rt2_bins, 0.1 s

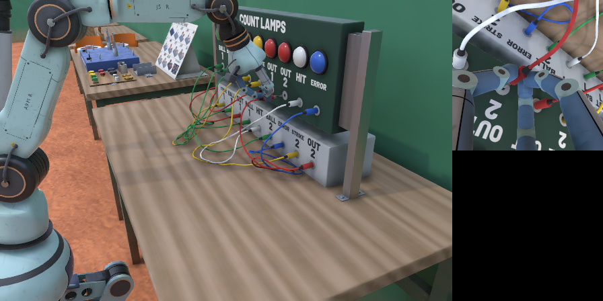R 597 -121 190, 44 0 -90, -11 99 -5, 4, tips 0 -20 145, 1 2 145, -8 1 147. Base. Camera 148 -921 473, 35 83 -43, 91 -41 -3

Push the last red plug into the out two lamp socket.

0 132 129 127 128 128 128 198 128 128 128 128 128 128 128 128 128 128 128 128
